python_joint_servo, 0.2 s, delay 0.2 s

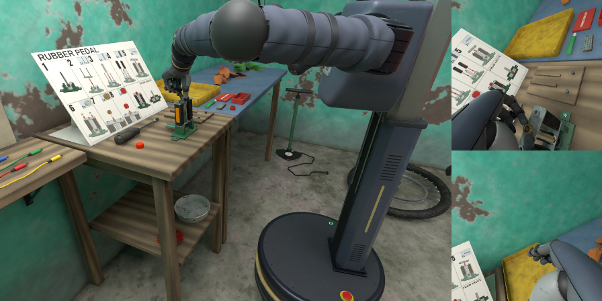R joints 28 52 0 139 36 -90 103, 511 -286 1089, 65 50 -57, 64 -76 7, 96, tips 15 -12 123, 21 106 124, 4 106 125, -13 107 122, -28 104 102. L joints 97 38 -102 98 87 -45 12, 573 73 919, 0 1 -100, -64 77 0, 7, tips 18 -31 107, 18 -61 108, 7 -45 63, -10 -41 56, -22 -41 51. Torso joints 630. Base. Camera 271 870 1190, 16 -86 -48, -98 -20 3
right.servo_j([0.484, 0.916, -0.008, 2.433, 0.621, -1.571, 1.797])
right.gripper.move(0.096)
right.move_thumb(0.015, -0.012, 0.123)
right.move_index(0.021, 0.106, 0.124)
right.move_middle(0.004, 0.106, 0.125)
right.move_ring(-0.013, 0.107, 0.122)
right.move_little(-0.028, 0.104, 0.102)
left.servo_j([1.689, 0.666, -1.779, 1.704, 1.515, -0.792, 0.207])
left.gripper.move(0.007)
left.move_thumb(0.018, -0.031, 0.107)
left.move_index(0.018, -0.061, 0.108)
left.move_middle(0.007, -0.045, 0.063)
left.move_ring(-0.010, -0.041, 0.056)
left.move_little(-0.022, -0.041, 0.051)
torso.move(0.630)
base.move(0.000, 0.000, 0.000)

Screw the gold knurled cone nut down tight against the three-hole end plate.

right.servo_j([0.482, 0.916, -0.006, 2.432, 0.622, -1.570, 1.796])
left.servo_j([1.709, 0.590, -1.795, 1.844, 1.036, -1.108, 1.207])
left.gripper.move(0.006)
left.move_thumb(0.018, -0.032, 0.106)
left.move_ring(-0.010, -0.042, 0.056)
left.move_little(-0.021, -0.041, 0.052)
